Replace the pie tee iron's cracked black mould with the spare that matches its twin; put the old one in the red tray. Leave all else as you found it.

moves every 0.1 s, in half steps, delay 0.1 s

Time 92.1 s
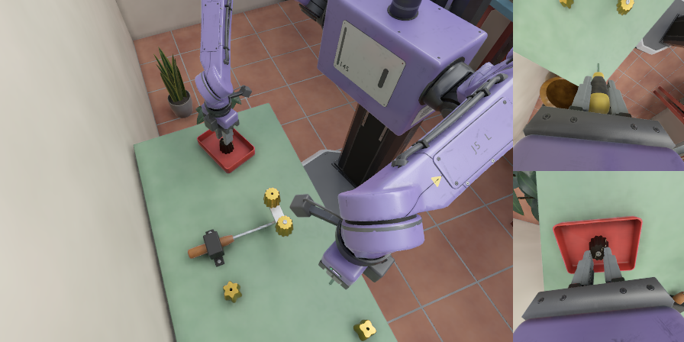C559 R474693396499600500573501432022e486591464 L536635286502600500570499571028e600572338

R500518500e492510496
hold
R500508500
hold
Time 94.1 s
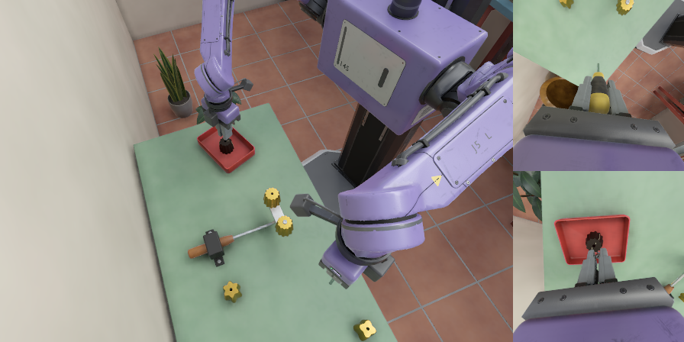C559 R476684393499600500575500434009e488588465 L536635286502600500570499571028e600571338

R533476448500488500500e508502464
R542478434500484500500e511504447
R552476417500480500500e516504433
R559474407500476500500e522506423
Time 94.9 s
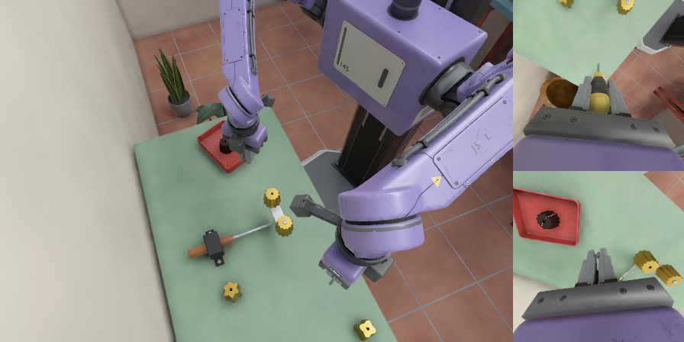C559 R494674364499600501589501455009e495589444 L536635286502600500570499571028e600571338

R561474405498476500500
R555476413498478498500
R544482429500482498500
R533484448498486500500
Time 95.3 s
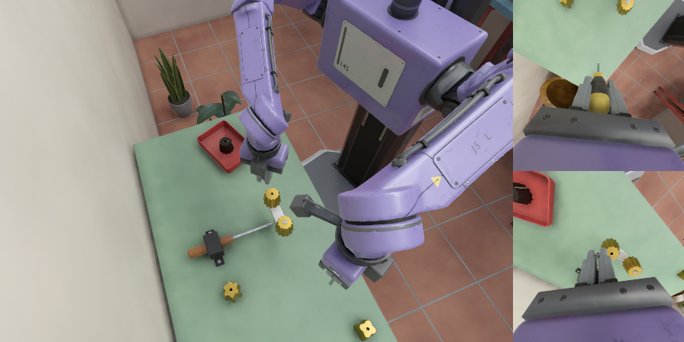C559 R505669347500600501595500468009e502593429 L536635286502600500570499571028e600571338

R518492471
hold
hold
hold
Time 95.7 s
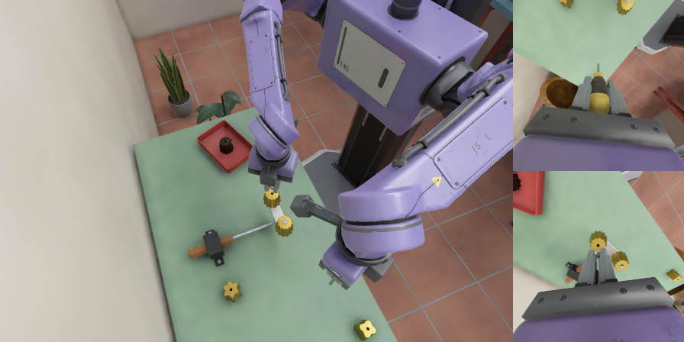C559 R508668341499600500596501473009e506596424 L536635286502600500570499571028e600571338

hold
hold
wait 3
R502516502
R502530504500498498500
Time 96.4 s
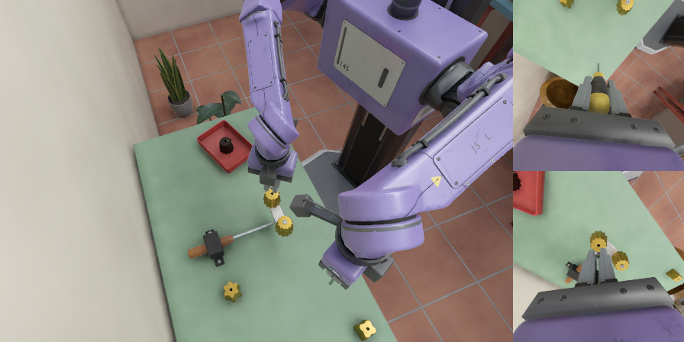C559 R508668342499600500596500473009e506596424 L536635286502600500570499571028e600571338

R502538504
R500530502
R500522500
R500516500
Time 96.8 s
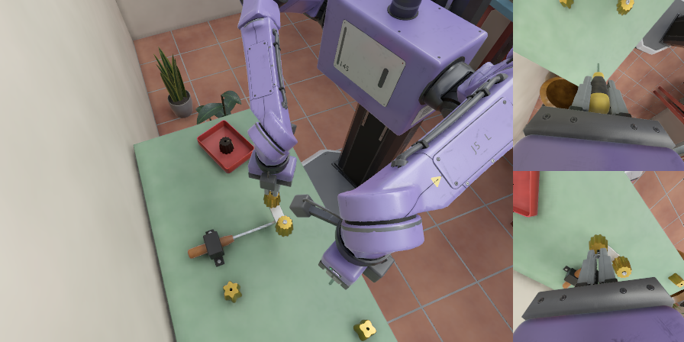C559 R508674342500600500596500474009e505598423 L535635286502600500570498571028e600571338

hold
R500504502
hold
hold
hold
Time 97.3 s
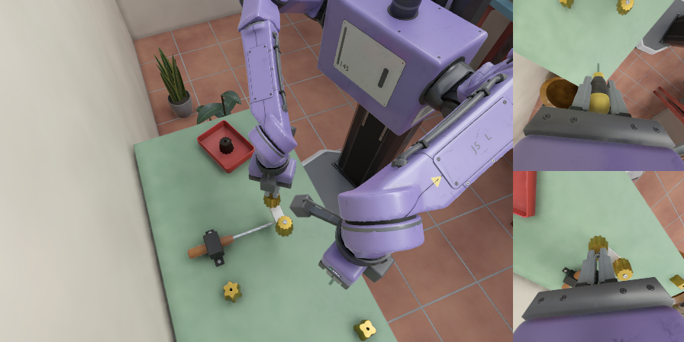C559 R508676342500600500596500474009e505598423 L536635286502600500570498571028e600571338

R500504500
R500508500e496508498
R500510500e496510498
Re498506498
hold
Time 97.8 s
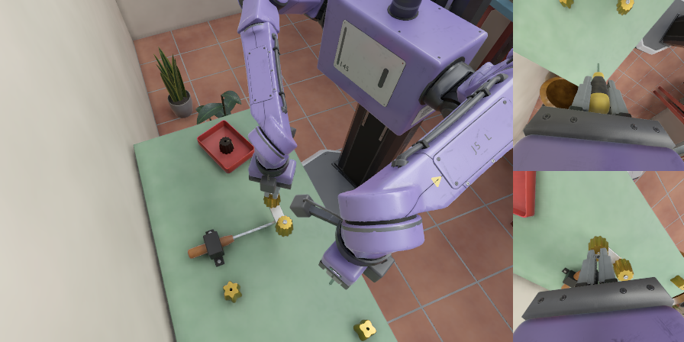C559 R508677342500600500596500474009e504599423 L536635286502600500570498571028e600571338

hold
hold
R500498500
R500494500
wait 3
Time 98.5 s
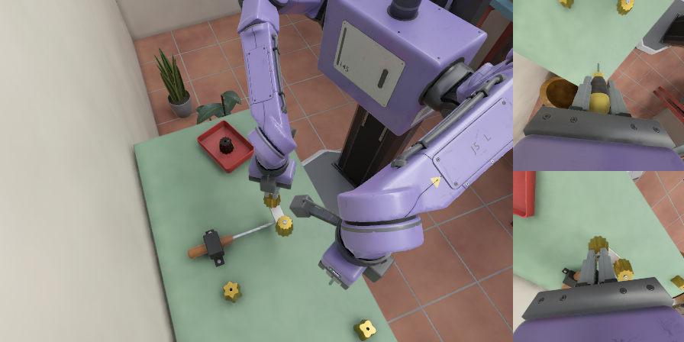C559 R508677342500600500596500474009e505599423 L535635286502600501570498571028e600572338

R500494500500500500540
R502498502500500500540
R502500502500500500529
R500500500
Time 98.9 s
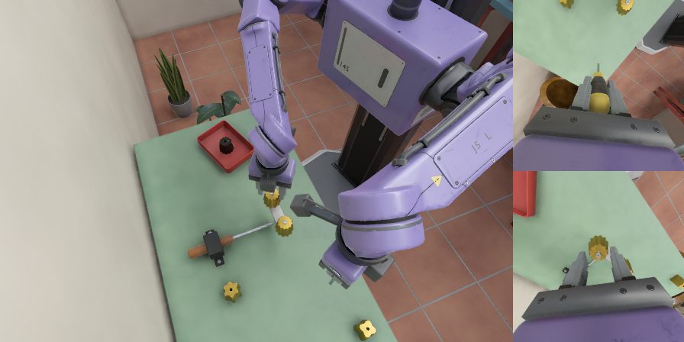C559 R508676342500600500596500474049e505599423 L536635286502600500570499571028e600572338

hold
hold
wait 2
R500490502 L495498510
R500470502 L486496529
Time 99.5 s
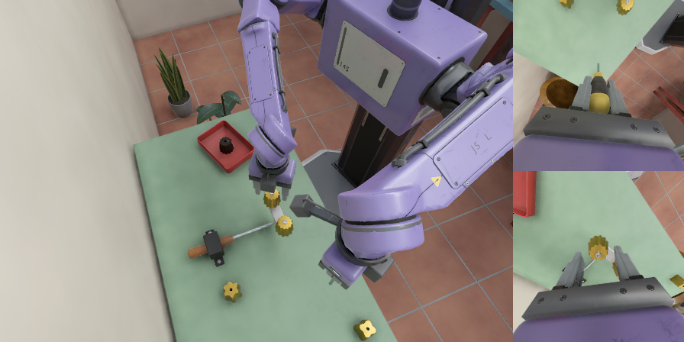C559 R508676342500600500596500473056e505599423 L536635286502600500570499571028e600572338

R500448508498500500500 L475492553500502500500
R499436518494496500500 L464488576500504500500e494486528
R496440534490492501500e479458553 L455486593500506500500
R493452550486488503500e466456574 L450488603500506500500
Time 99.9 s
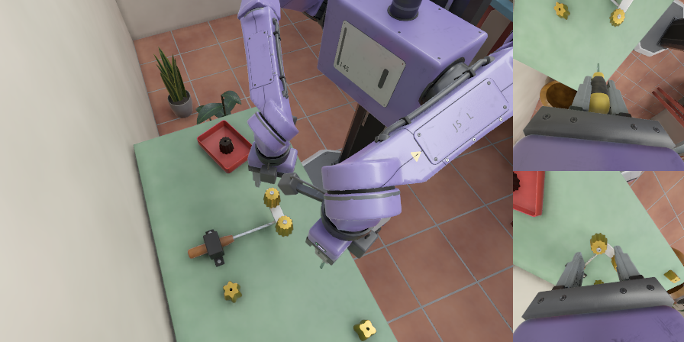C559 R508667344500600498597499475056e505595426 L531634296502600500571498570028e599570342

R492466567480484503500 L448488605502506500500
R493478585474480501500 L448488607502506500500
R493482597470476502500 L450488607500506500500
R494482603468474502500 L450488607500506500500
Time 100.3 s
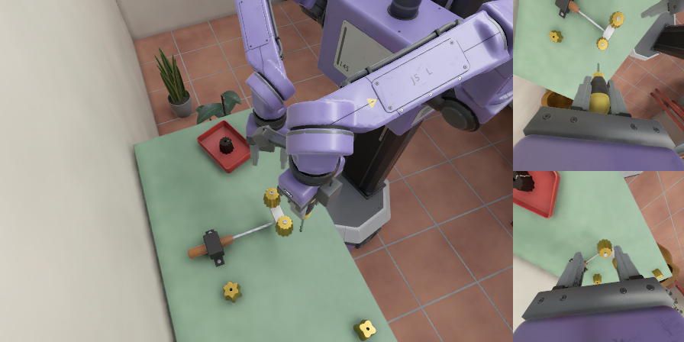C559 R507661354499599486599499484056e498586443 L522632313502600501574498568028e596567350

R493482601470474504500e456504653 L451488601
R495484594472476502500 L457488586502504500500
R496488578476480501500 L466492570500504500500
R497492560482484501500 L475498551500504500500e489502515
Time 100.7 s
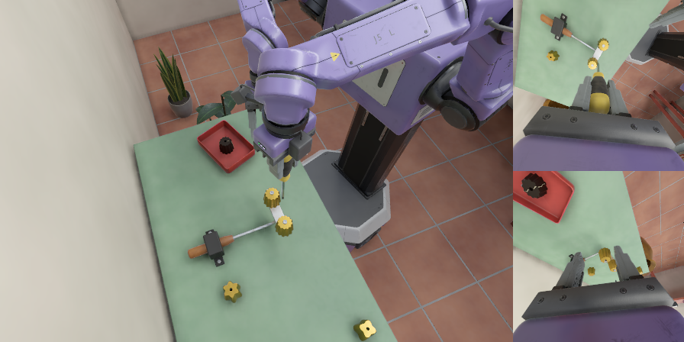C559 R506658375502593464600499502056e490586471 L512630333502600500576498565028e591566358

R498494538488490501500 L482508539e490502509
R499498520 L486516529502502502500e492502506
L489524521e490502509
L493530514e492502506
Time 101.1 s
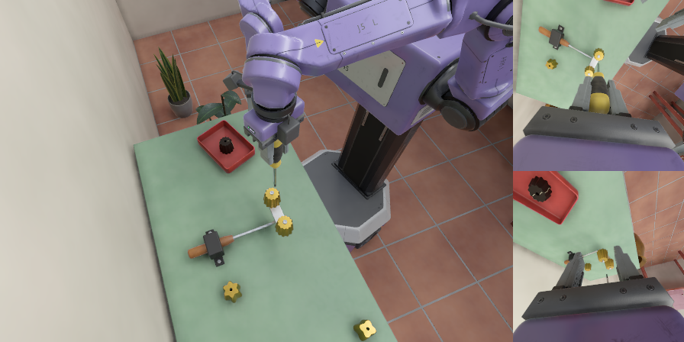C559 R506657381504590457600500508056e487590485 L509631340502600500577498564028e589567361

L497536510e492502502
L498536506e494502500
L500528502
L502516500
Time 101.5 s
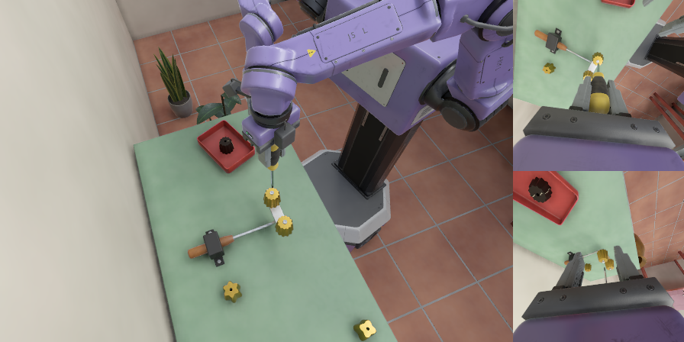C559 R506657381504591458600500508056e487590485 L508638342502600501577498564028e587567362

hold
hold
L500498500
hold
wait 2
